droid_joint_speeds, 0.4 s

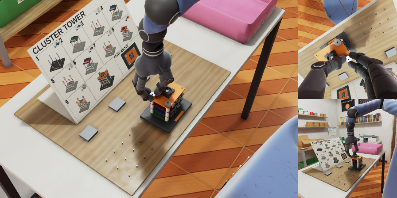R joints 121 21 -107 126 -70 20 119, 558 4 139, -1 -1 -100, 26 97 -2, 5, tips 0 -14 177, 15 14 178, -15 13 178. Torso joints 554. Camera -79 463 1088, 51 -35 -78, -57 -82 0

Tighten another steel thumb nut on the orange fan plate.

[0.00, 0.02, 0.04, 0.00, -0.02, 0.03, 0.58, 1.00, 0.000, 0.000, 0.000, 0.000, 0.000, 0.000, 0.000, 0.000, 0.000, 0.000]
